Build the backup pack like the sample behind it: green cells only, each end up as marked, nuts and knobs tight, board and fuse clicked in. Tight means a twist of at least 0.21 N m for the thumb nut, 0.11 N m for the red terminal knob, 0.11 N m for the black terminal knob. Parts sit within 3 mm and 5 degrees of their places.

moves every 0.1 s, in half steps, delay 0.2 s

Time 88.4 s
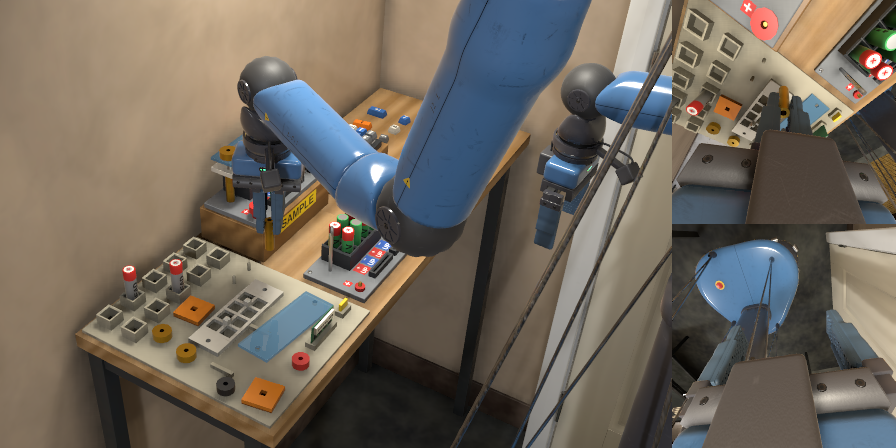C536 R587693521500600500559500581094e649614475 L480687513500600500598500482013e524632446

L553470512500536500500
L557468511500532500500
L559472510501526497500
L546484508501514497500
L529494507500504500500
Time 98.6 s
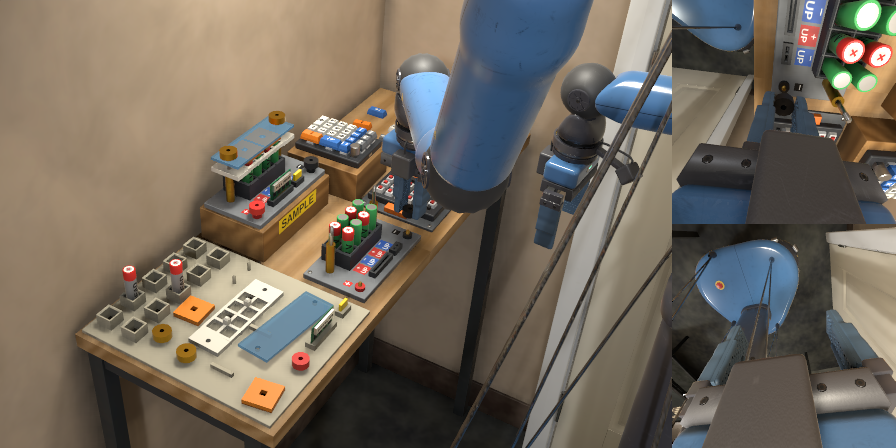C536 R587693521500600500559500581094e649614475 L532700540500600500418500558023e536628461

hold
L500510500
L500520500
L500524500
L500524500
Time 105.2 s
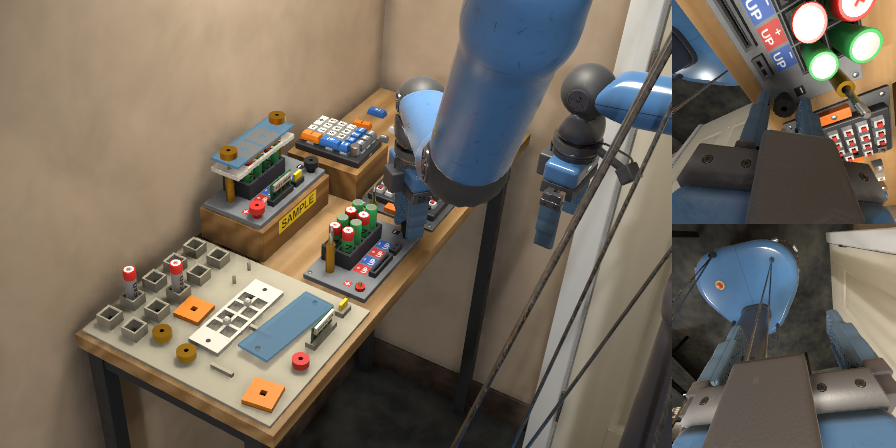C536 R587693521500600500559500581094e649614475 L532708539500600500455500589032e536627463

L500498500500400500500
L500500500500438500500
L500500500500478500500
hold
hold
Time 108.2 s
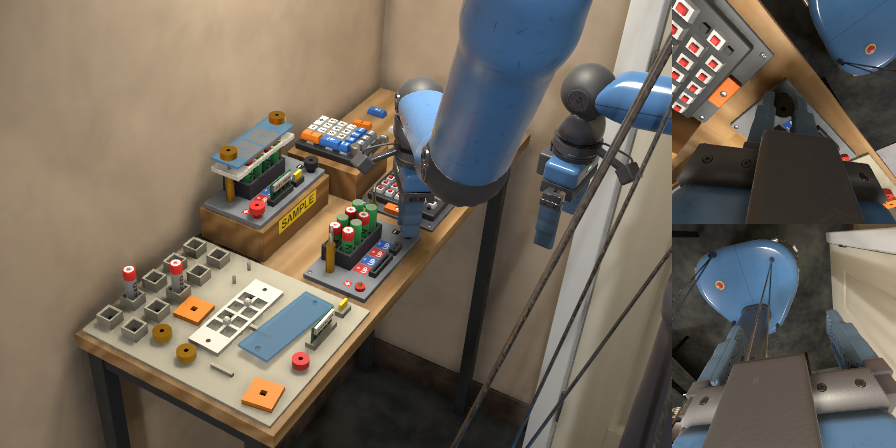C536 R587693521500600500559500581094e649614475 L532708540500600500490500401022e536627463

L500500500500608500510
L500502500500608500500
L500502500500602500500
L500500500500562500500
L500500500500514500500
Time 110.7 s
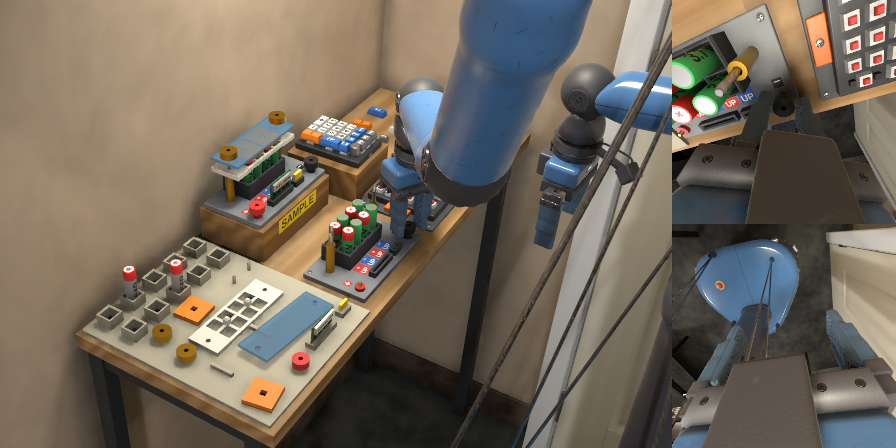C536 R587693521500600500559500581094e649614475 L532708540500600500578500563032e536627463

L500498500499392498500
L500498500500392500500
L500500500500392500500
L500500500500392500500
L500500500500392500500
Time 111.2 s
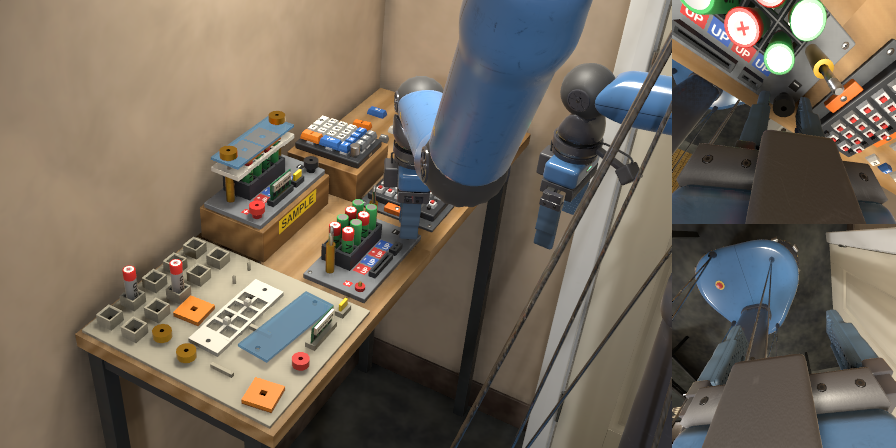C536 R587693521500600500559500581094e649614475 L532708540500600500495500600032e536627463

L500498500500392500487
L500498500500390500500
L500500500500398500500
L500500500500438500500
L500500500500480500500
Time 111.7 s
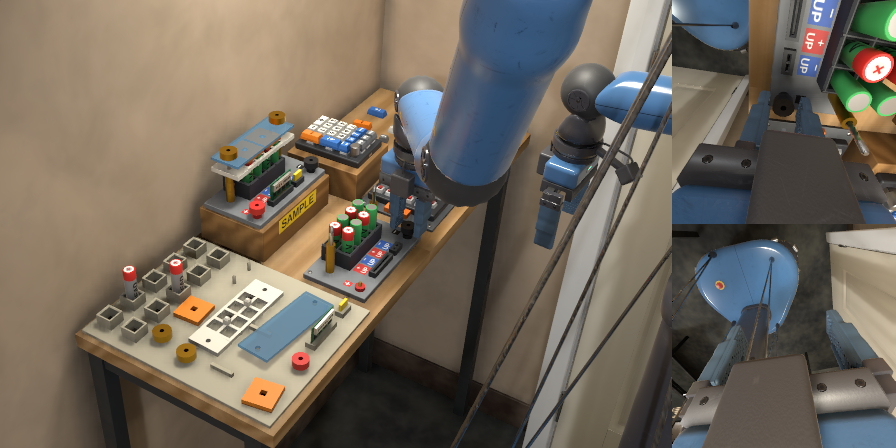C536 R587693521500600500559500581094e649614475 L532708540500600500407500538027e536627463

hold
hold
L500500500500546500500
L500500500500592500500
L500500500500606500500
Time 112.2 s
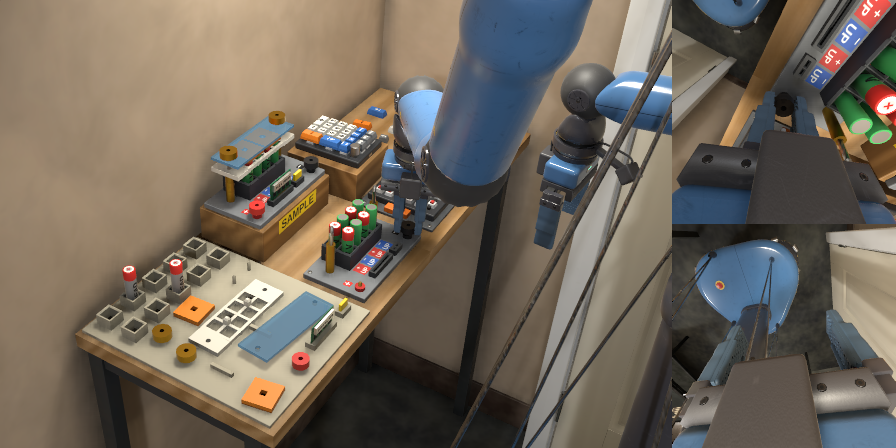C536 R587693521500600500559500581094e649614475 L532708540500600500402500520022e536627463

L500500500500608500500
L500500500500608500500
L500500500500610500500
L500500500500608500500
L500500500500608500500
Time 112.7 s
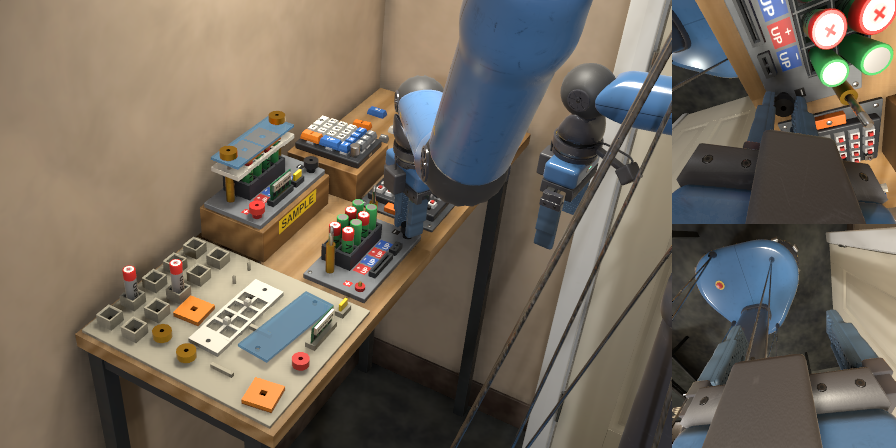C536 R587693521500600500559500581094e649614475 L532708540500600500461500592022e536627463

L500500500500608500500
L500500500500608500500
L500500500500610500500
L500500500500610500500
L500500500500608500500
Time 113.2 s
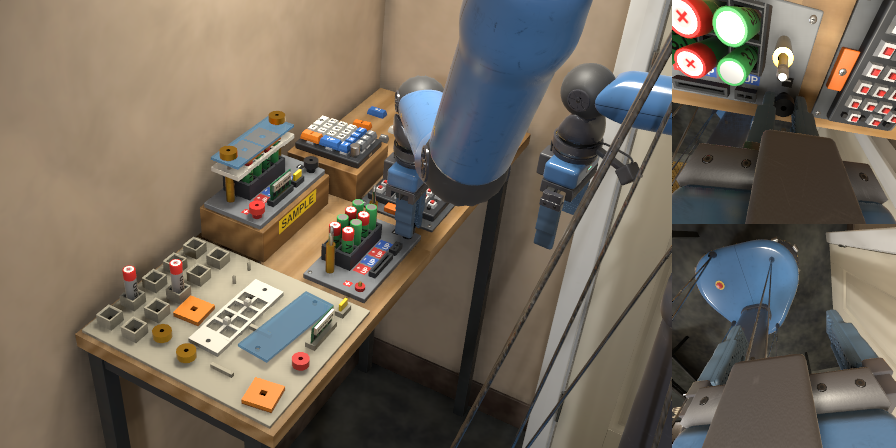C536 R587693521500600500559500581094e649614475 L532708540500600500568500574022e536627463

L500500500500608500500
L500500500500608500500
L500500500500608500500
L500500500500608500500
L500500500500608500500
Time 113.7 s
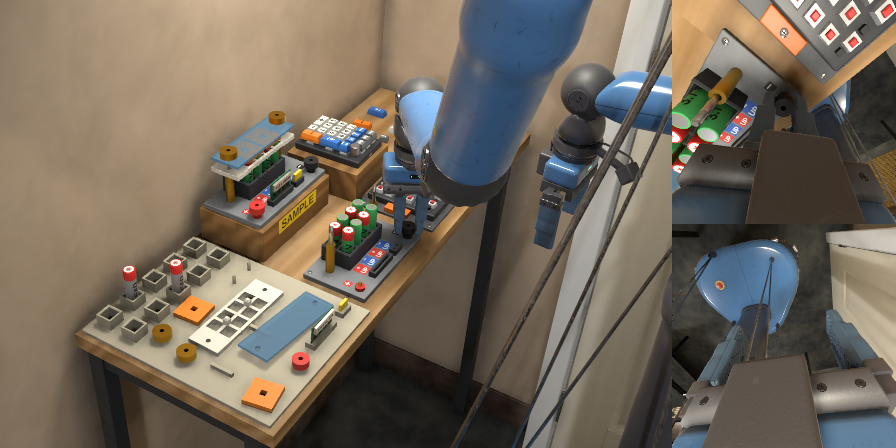C536 R587693521500600500559500581094e649614475 L532708540500600500599500489022e536627463

L500500500500608500500
L500500500500608500500
L500500500500608500500
L500500500500608500500
L500500500500610500500
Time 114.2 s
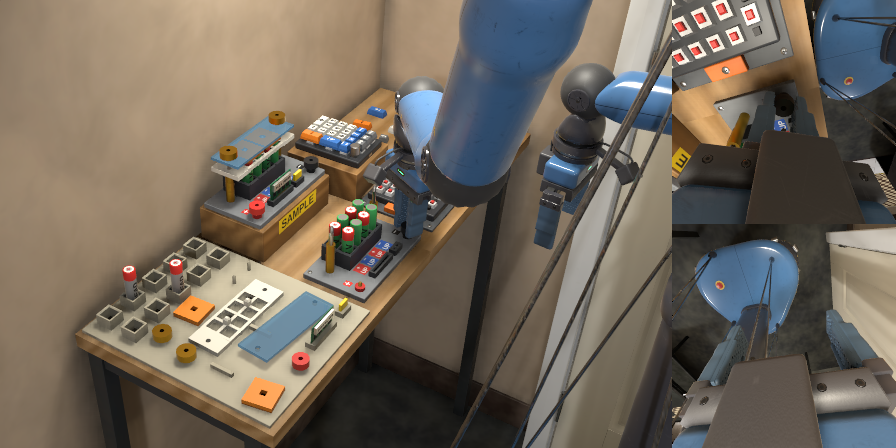C536 R587693521500600500559500581094e649614475 L532708540500600500541500409022e536627463

L500502500500608500500
L500502500500608500500
L500502500500608500510
L500502500500610500500
L500502500500602500500
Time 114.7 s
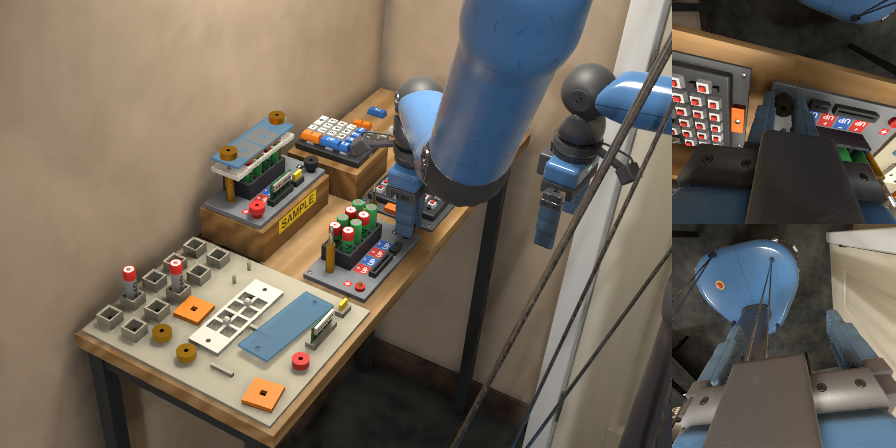C536 R587693521500600500559500581094e649614475 L532708540500600500442500418022e536627463

L500502500500562500500
L500502500500514500500
L500500500500456500500
L500498500500412500500
L501498497500394500500
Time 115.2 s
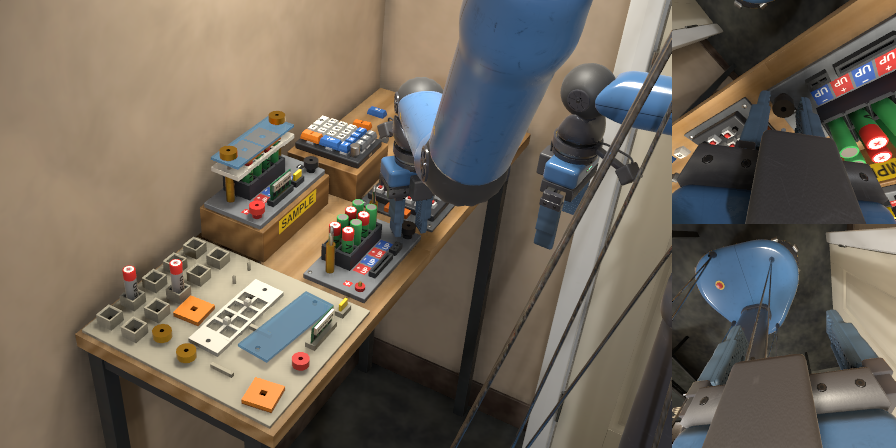C536 R587693521500600500559500581094e649614475 L532709540500600500405500468032e536627463

L501500497500392500500
L500500500500392500500
L500500500500392500500
L500500500500392500500
L500500500500392500500
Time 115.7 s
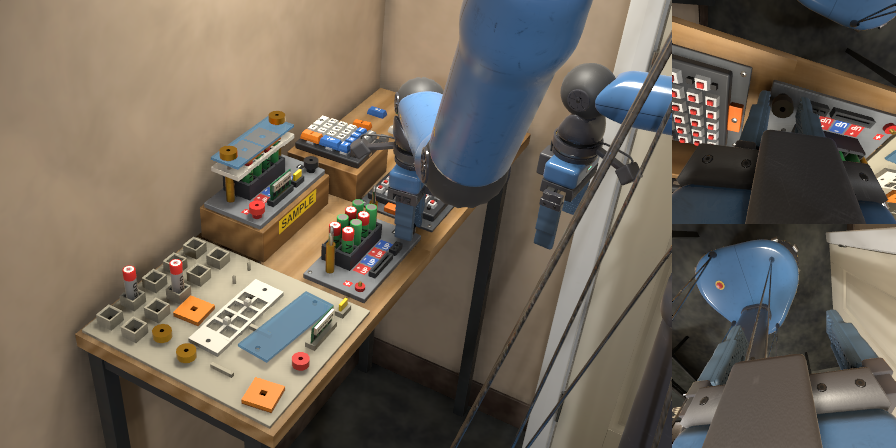C536 R587693521500600500559500581094e649614475 L532708539500600500476500403032e536627463

L500498500500392500500
L500498500500390500500
L500500500500390500500
L500500500500392500500
L500500500499392498500
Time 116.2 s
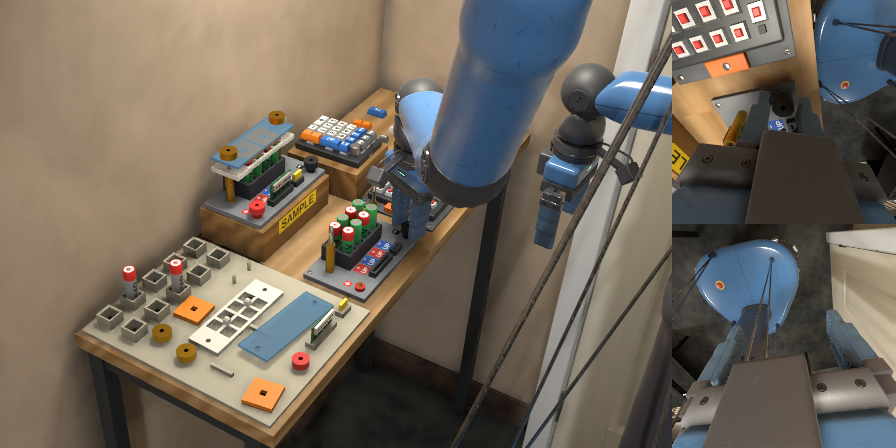C536 R587693521500600500559500581094e649614475 L532708539500600500572500431032e536627462

L500500500499392498500
L500500500500392500500
L500500500500392500500
L500500500500392500500
L500498500500392500500
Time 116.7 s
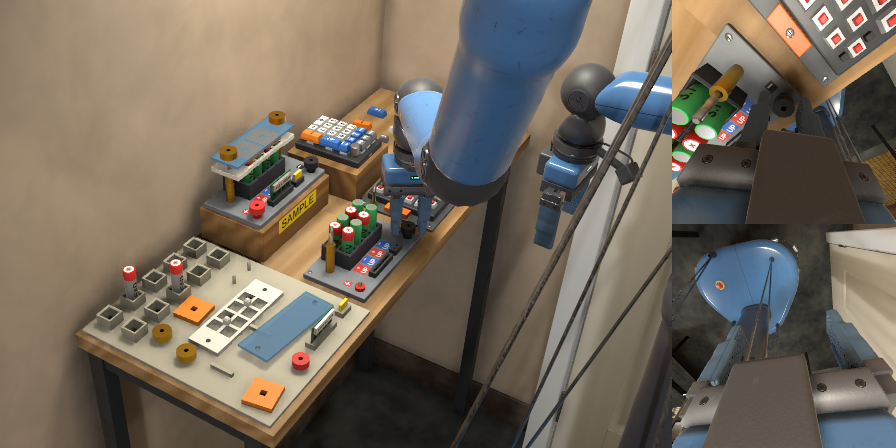C536 R587693521500600500559500581094e649614475 L532709540500600500599500517032e536627463

L500498500500390500500
L500500500500392500500
L500500500500392500500
L500500500500392500500
L500500500500392500500
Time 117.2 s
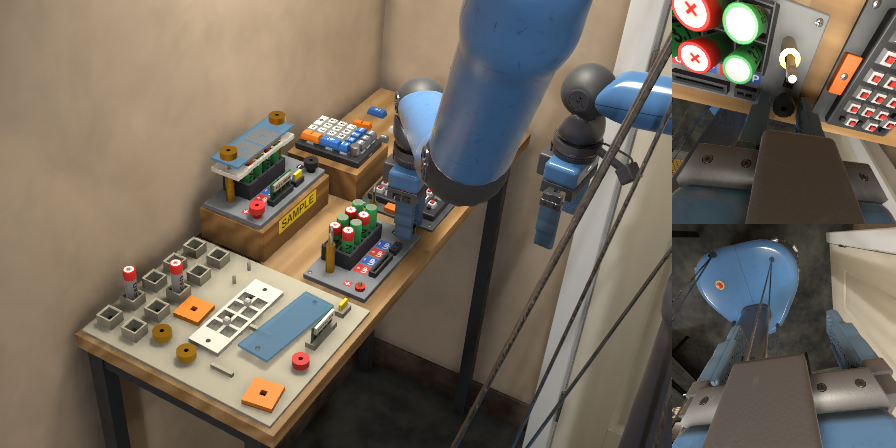C536 R587693521500600500559500581094e649614475 L532708540500600500535500594032e536627463

L500500500500392500500
L500498500500390500500
L500498500500390500487
L500500500500392500500
L500500500500400500500
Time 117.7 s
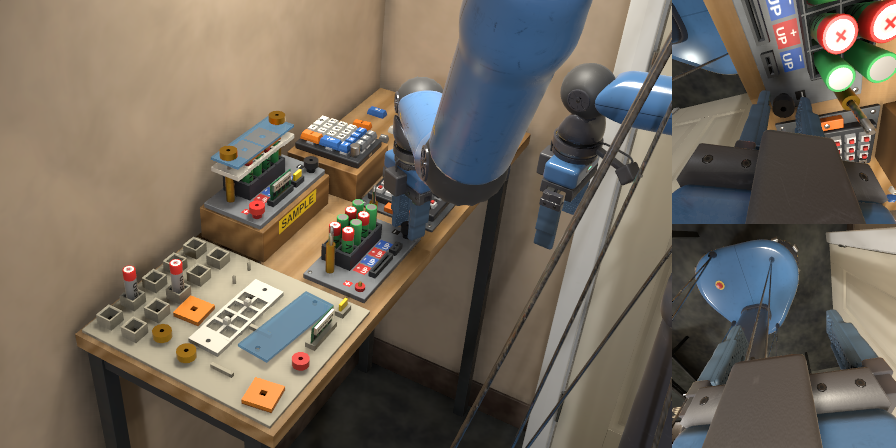C536 R587693521500600500559500581094e649614475 L532708540500600500437500578032e536627463

L500500500500438500500
L500500500501478502500
hold
hold
L500500500500548500500
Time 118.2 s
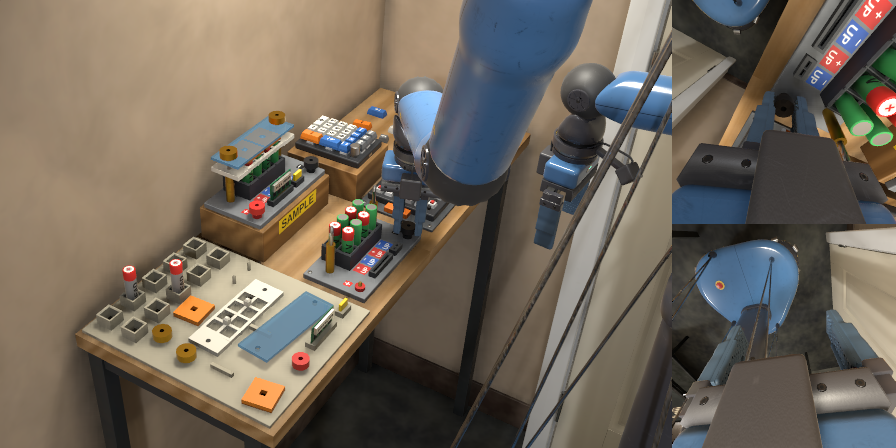C536 R587693521500600500559500581094e649614475 L532709540500600500402500519023e536627463

L500500500500594500500
L500500500500608500500
L500500500500608500500
L500500500500608500500
L500500500500608500500
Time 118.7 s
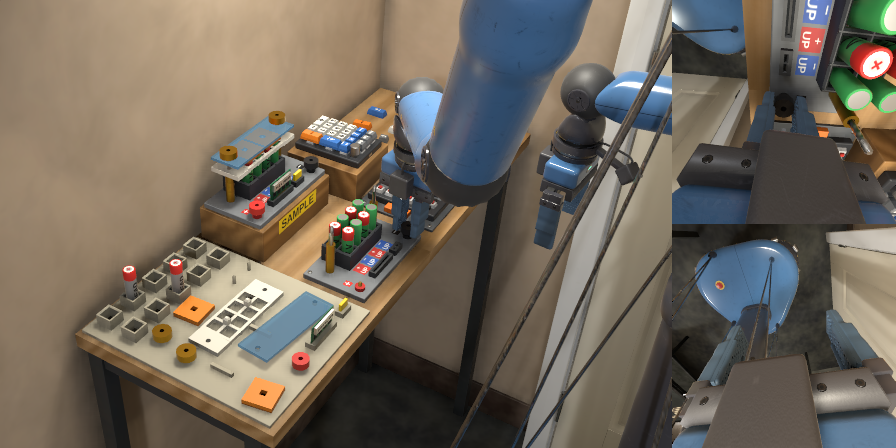C536 R587693521500600500559500581094e649614475 L532709540500600500434500576023e536627463

L500500500500608500500
L500500500500608500500
L500500500500608500500
L500500500500610500500
L500500500500610500500
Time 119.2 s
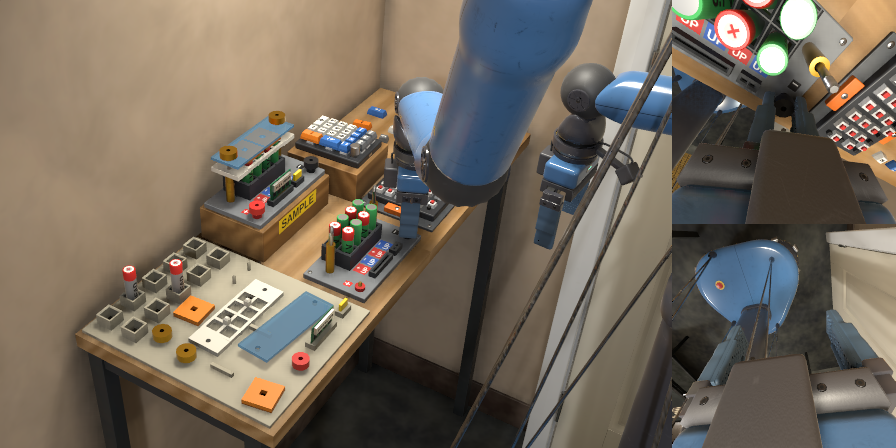C536 R587693521500600500559500581094e649614475 L532709540500600500532500595022e536627463

L500500500500608500500
L500500500500608500500
L500500500500610500500
L500500500500608500500
L500500500500608500500
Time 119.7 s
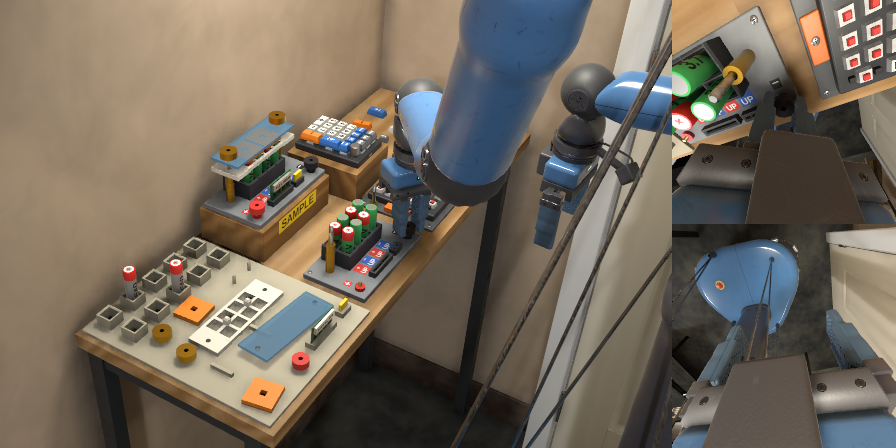C536 R587693521500600500559500581094e649614475 L532709540500600500598500520022e536627463

L500500500500610500500
L500500500500610500500
L500500500500608500500
L500500500500608500500
L500500500500608500500
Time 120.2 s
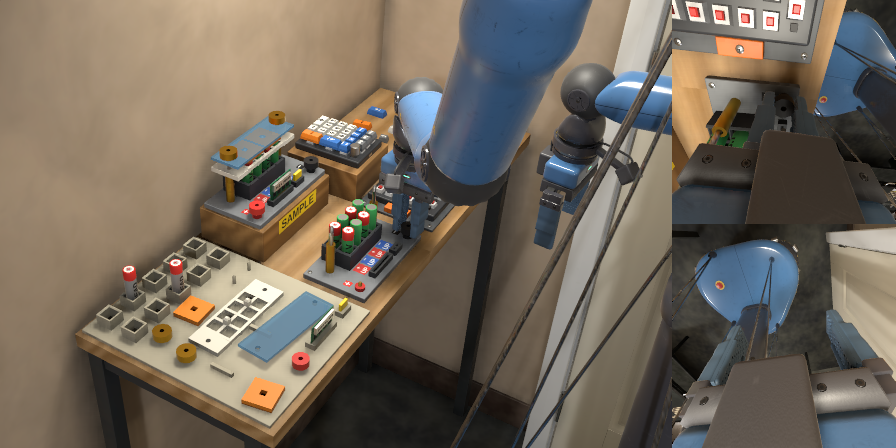C536 R587693521500600500559500581094e649614475 L532709540500600500574500433022e536627463

L500500500500608500500
L500500500500610500500
L500500500500610500500
L500500500500608500500
L500500500500608500510
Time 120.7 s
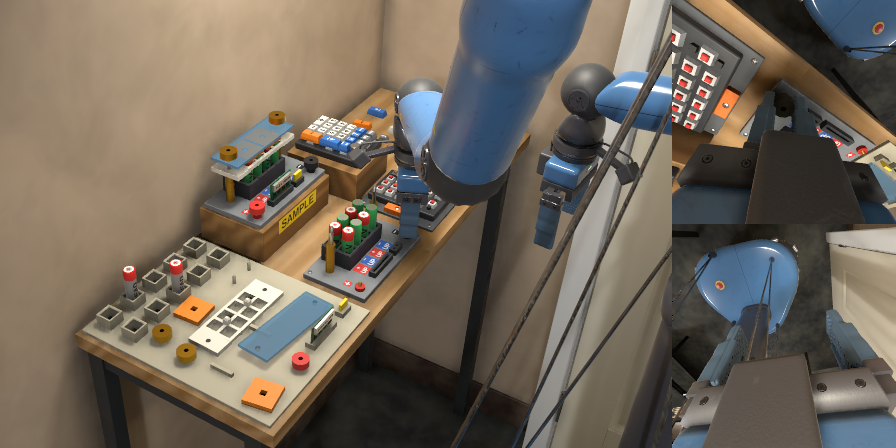C536 R587693521500600500559500581094e649614475 L532709540500600500479500402022e536627463

L500500500500608500500
L500500500500602500500
L500500500500564500500
L500500500500514500500
L500500500500456500500
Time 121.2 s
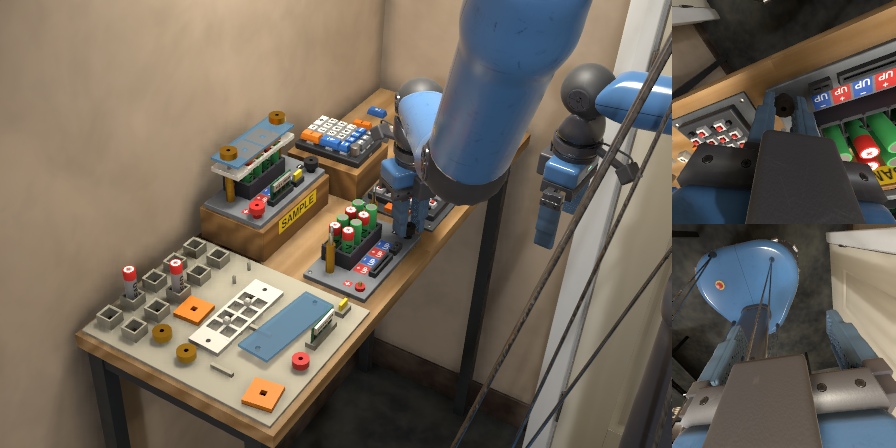C536 R587693521500600500559500581094e649614475 L532709540500600500404500472028e536627463

L500500500500412500500
L500500500500396500500
L500498500500392500500
L500498500500392500500
L501500497500392500500
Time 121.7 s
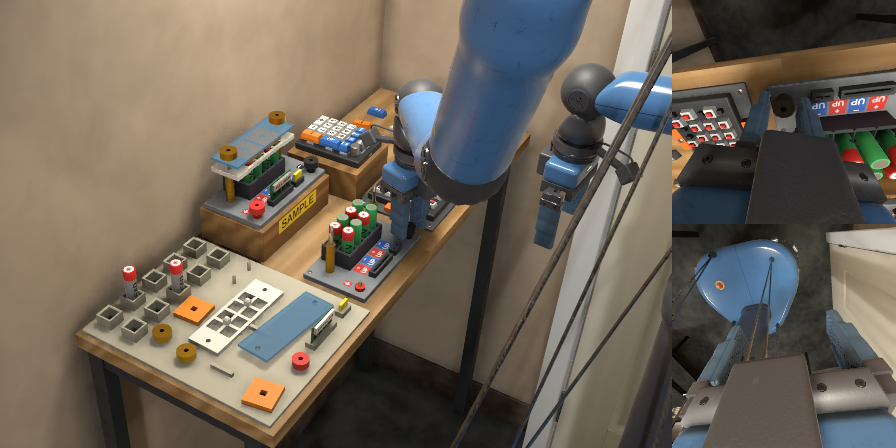C536 R587693521500600500559500581094e649614475 L532709540500600500430500429032e536627463

L501500497500392500500
L500500500500392500500
L500500500500392500500
L500498500500392500500
L500498500500392500500
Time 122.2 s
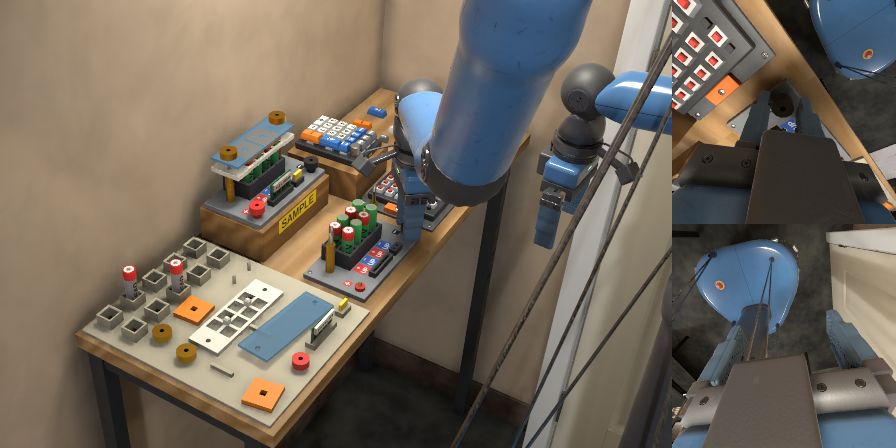C536 R587693521500600500559500581094e649614475 L532709539500600500536500407032e536627463

L500500500500392500500
L500500500500392500500
L500500500500392500500
L500498500500392500500
L500498500500392500500
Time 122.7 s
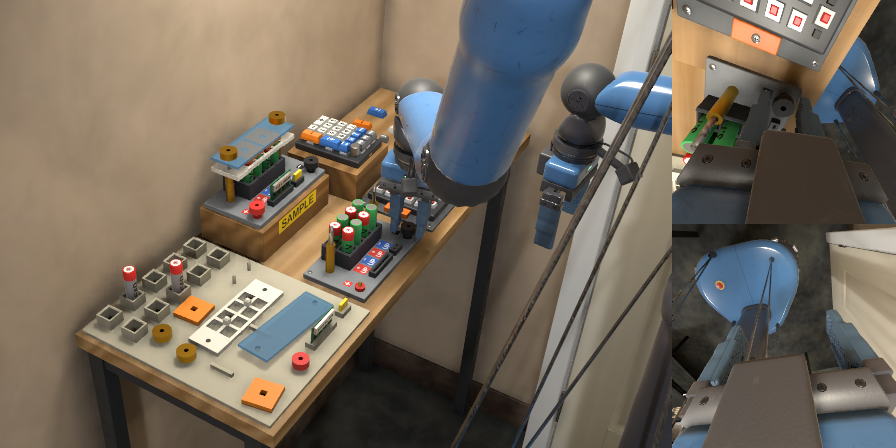C536 R587693521500600500559500581094e649614475 L532709540500600500599500484032e536627463

L500500500500392500500
L500500500500392500500
L500500500500392500500
L500500500502392499500
L500498500502392499500
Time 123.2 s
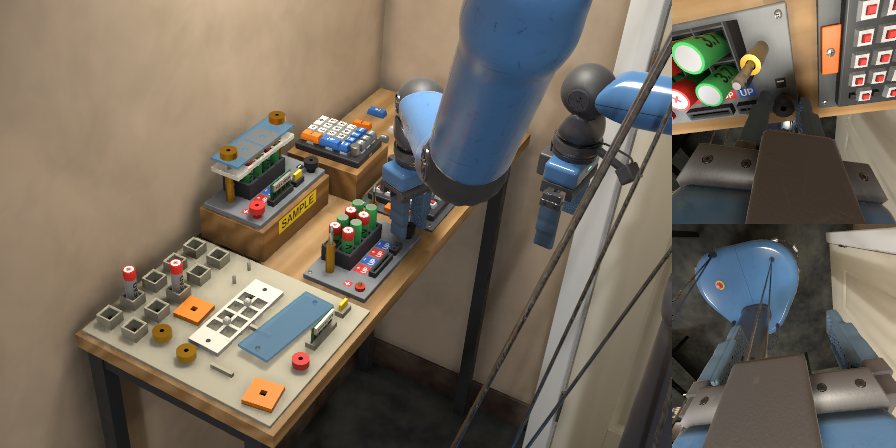C536 R587693521500600500559500581094e649614475 L532709540500600500564500577032e536627463

L499498498500392500500
L500500500500392500500
L500500500500392500500
L500500500500392500500
L500500500500392500485
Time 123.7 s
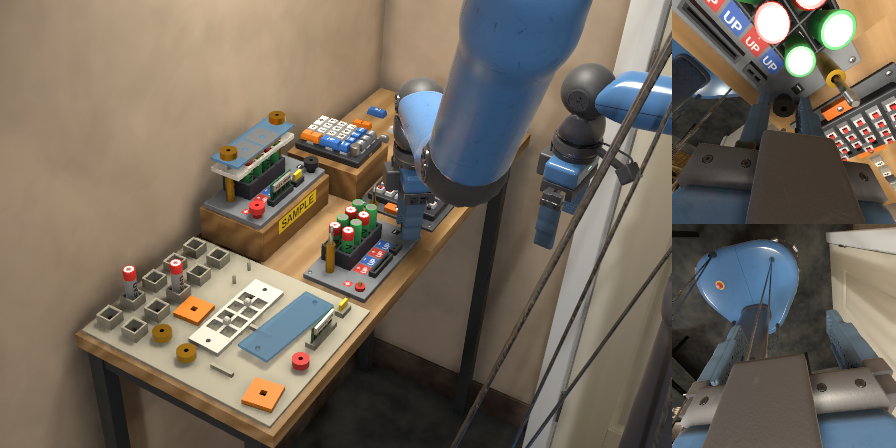C536 R587693521500600500559500581094e649614475 L532709540500600500476500597032e536627463

L500500500500394500500
L500498500500400500500
L500498500500438500500
L502500499500478500500
hold
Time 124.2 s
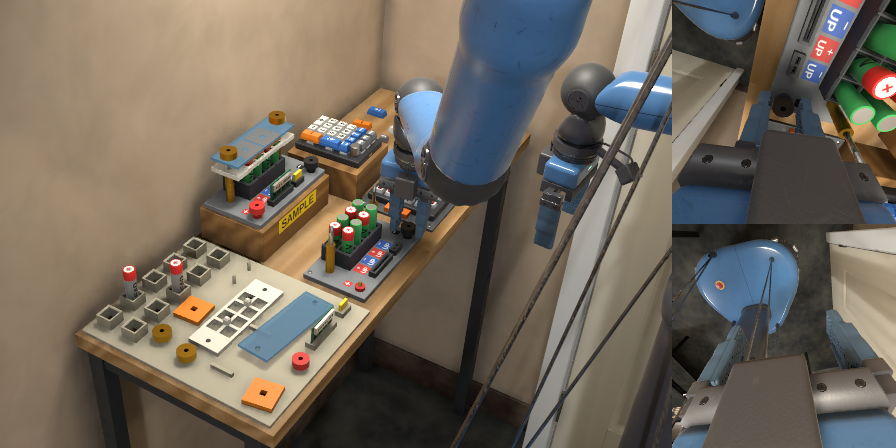C536 R587693521500600500559500581094e649614475 L532708540500600500405500532032e536627463

hold
hold
hold
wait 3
L500500500500548500500
L500500500500594500500
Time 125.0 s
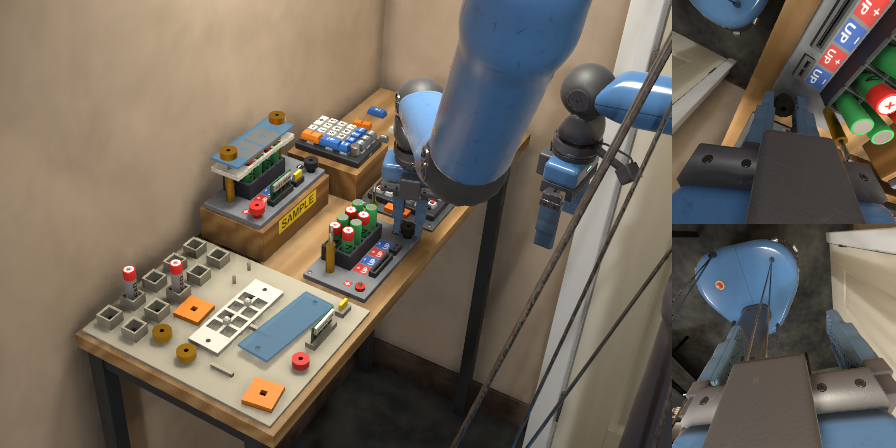C536 R587693521500600500559500581094e649614475 L532709540500600500403500522023e536627463

L500500500500608500500
L500500500500608500500
L500500500500608500500
L500500500500610500500
L500500500500610500500
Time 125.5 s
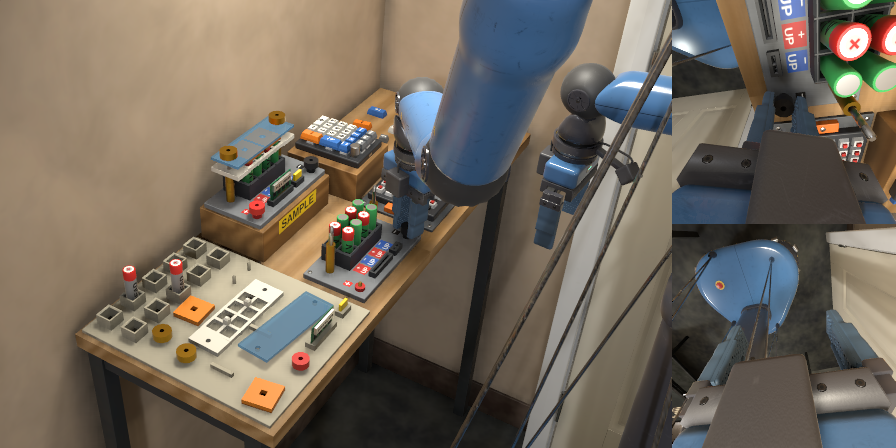C536 R587693521500600500559500581094e649614475 L532709540500600500454500589023e536627463

L500500500500608500500
L500500500500608500500
L500500500500610500500
L500500500500610500500
L500500500500610500500
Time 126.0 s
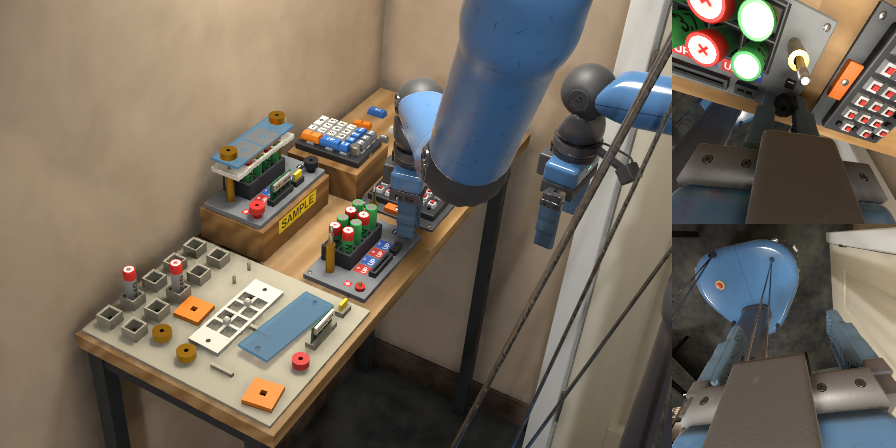C536 R587693521500600500559500581094e649614475 L532709540500600500545500589023e536627463

L500500500500608500500
L500500500500608500500
L500500500500608500500
L500500500500610500500
L500500500500610500500
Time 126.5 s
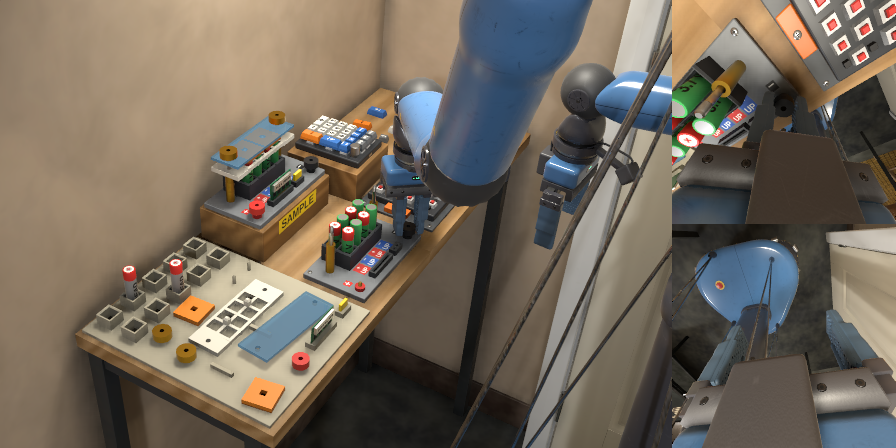C536 R587693521500600500559500581094e649614475 L532709540500600500600500495023e536627463

L499500498500610500500
L499500498501612502500
L500500500501612502500
L502500499500612500500
L502500499500612500500
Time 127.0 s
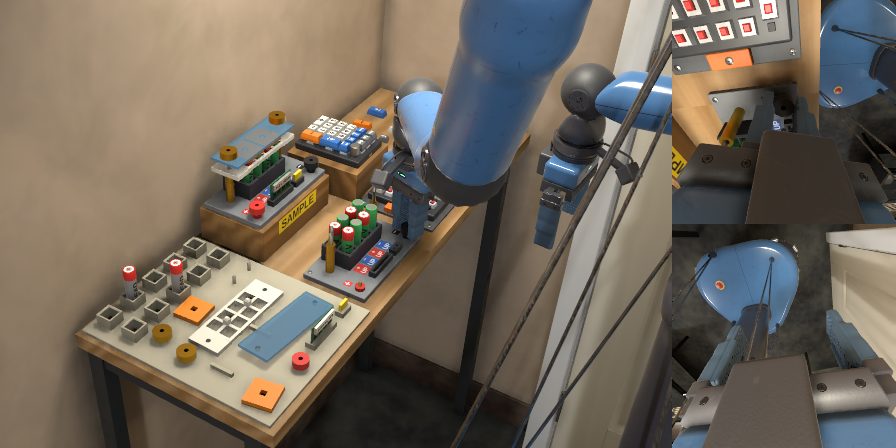C536 R587693521500600500559500581094e649614475 L532709539500600500547500412024e536627463

L500500500500610500500
L500500500500604500504
L500500500500564500500
L500500500500522500500
hold
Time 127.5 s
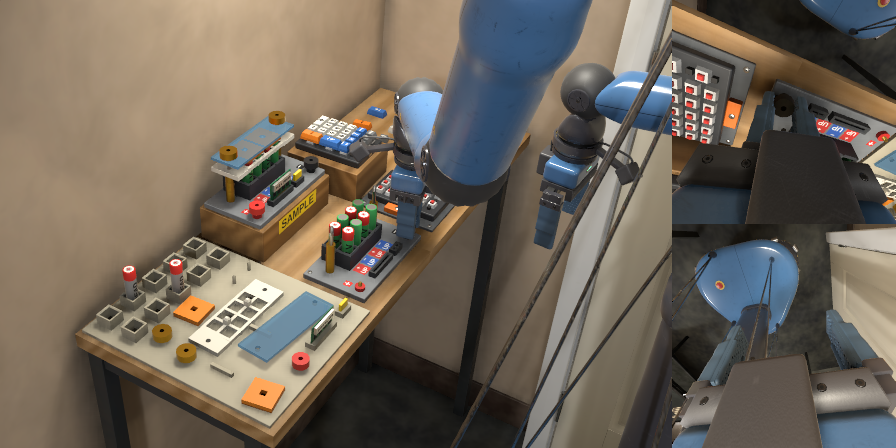C536 R587693521500600500559500581094e649614475 L532709540500600500458500409023e536627463

hold
hold
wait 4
L500500500500502500510
hold
hold
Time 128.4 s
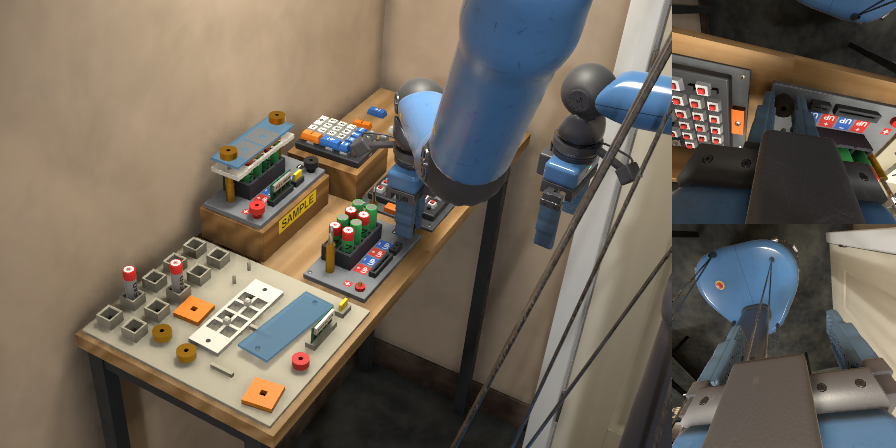C536 R587693521500600500559500581094e649614475 L532709540500600500450500414029e536627463

hold
L500492500
L500480500
L492472486500488500500
L478466462500464500500
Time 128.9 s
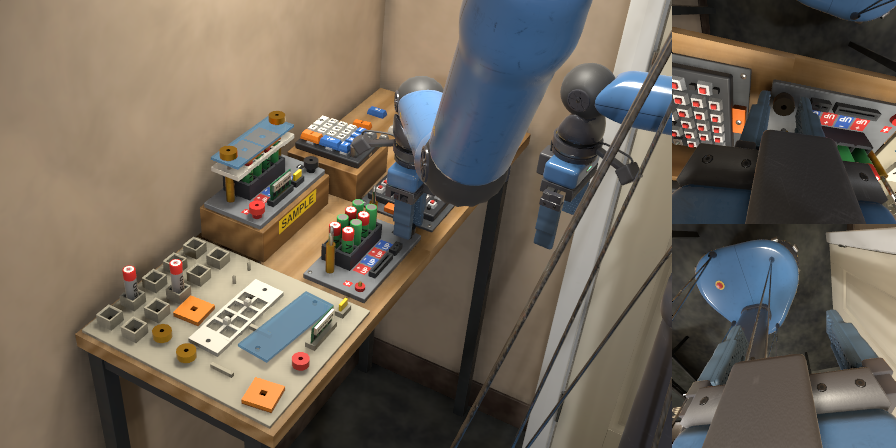C536 R587693521500600500559500581094e649614475 L532707540500600500449500414032e536627462

L466472441500440500500
L459486429500422500500
L456496426500414500500
L459498431500412500500
L463498436498412501500
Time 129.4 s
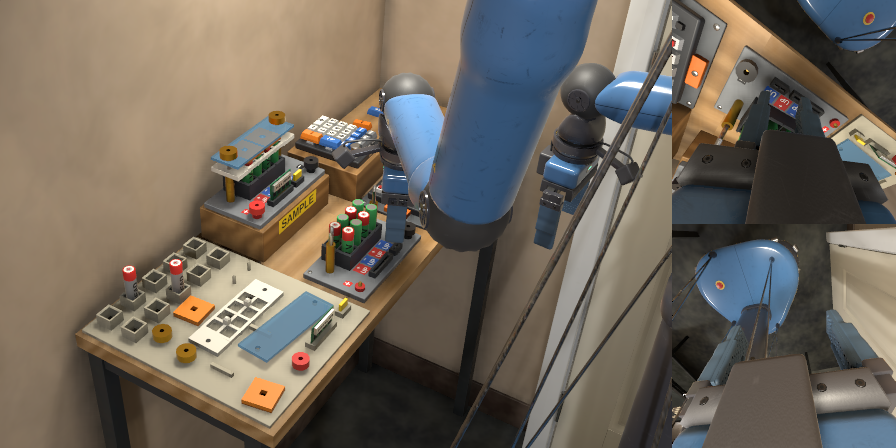C536 R587693521500600500559500581094e649614475 L523701524500600501505501400032e534634445

L466498441498412501500
L466498444500412500500
L466498444500412500500
L467498443500412500500
L467498443498412501500
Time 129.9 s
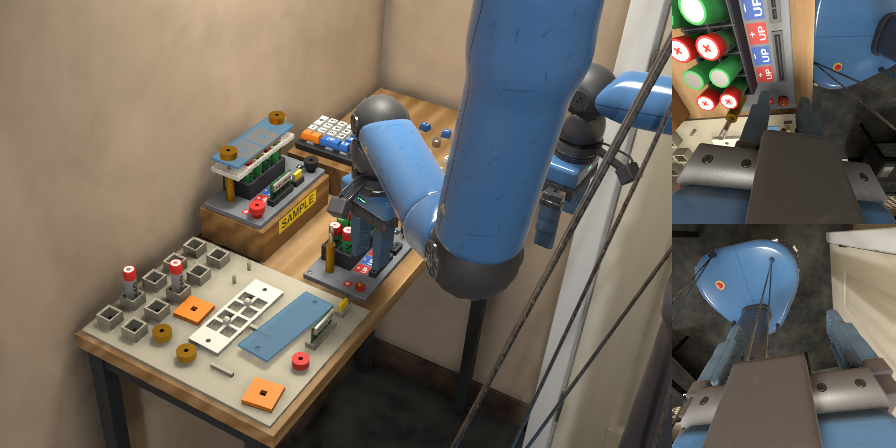C536 R587693521500600500559500581094e649614475 L513700507500600501579500438032e535636430

L467500443497414499500
L466500444500414500500
L465498442500412500500
L464496437500412500500
L461498432498412501500
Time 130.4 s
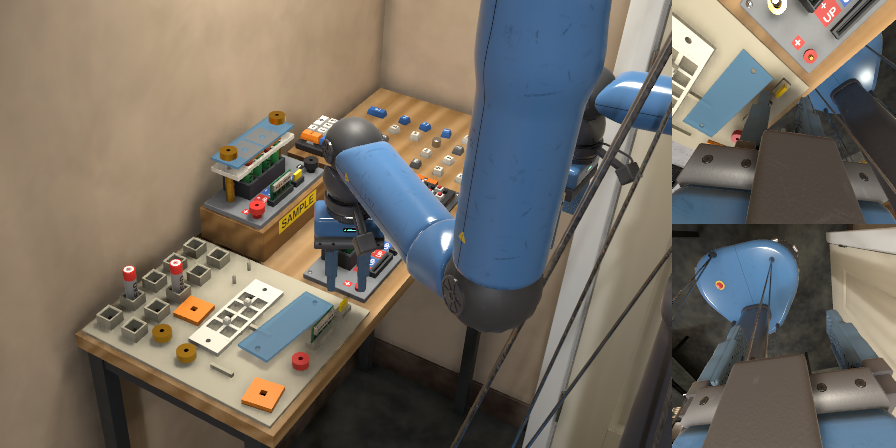C536 R587693521500600500559500581094e649614475 L504700491500600500598500518032e539636420

L458498427498412501500
L456500426500422500500
L458504430500438500500
L468510444498458501500
L481518467498482501500
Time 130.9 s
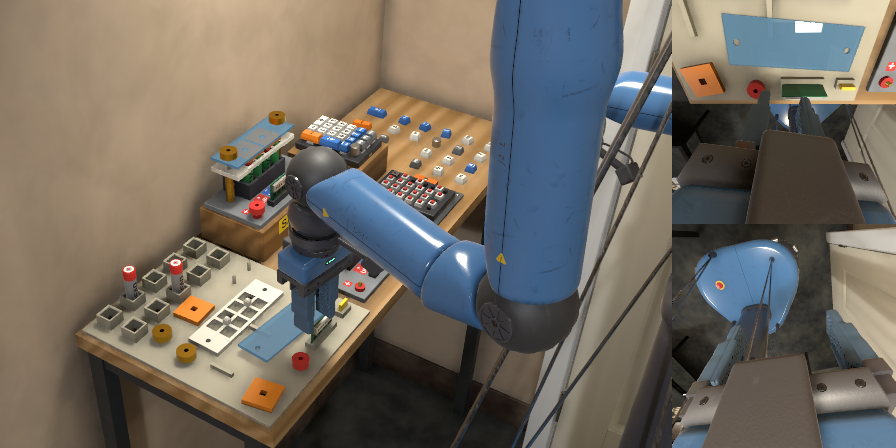C536 R587693521500600500559500581094e649614475 L492700471501600501559499581032e547635413

L489516485
hold
hold
hold
L500506500
